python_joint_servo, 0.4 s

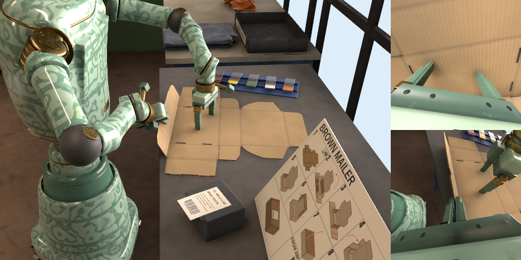R joints 68 58 -96 137 43 -41 7, 358 -66 57, 29 70 -65, 91 0 40, 3. L joints 87 14 -97 84 107 -94 77, 498 29 15, 0 0 -100, -38 -92 0, 100. Torso joints 278. Base. Camera 555 -1218 794, -6 83 -55, 100 7 0
right.servo_j([1.195, 1.004, -1.679, 2.399, 0.748, -0.712, 0.127])
right.gripper.move(0.003)
left.servo_j([1.523, 0.239, -1.696, 1.458, 1.864, -1.640, 1.352])
left.gripper.move(0.100)
torso.move(0.278)
base.move(0.000, 0.000, 0.000)

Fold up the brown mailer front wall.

right.servo_j([1.532, 0.885, -1.849, 2.094, 1.864, -0.675, -0.373])
right.gripper.move(0.000)
left.servo_j([1.513, 0.241, -1.694, 1.452, 1.864, -1.633, 1.336])
torso.move(0.277)
